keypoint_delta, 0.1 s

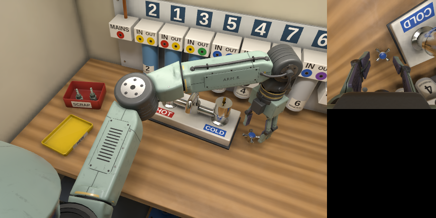R 291 623 520, 0 100 0, -56 0 83, 60. Camera 689, 1 72 69, 100 -1 0

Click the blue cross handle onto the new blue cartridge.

R499507500502500500502500500
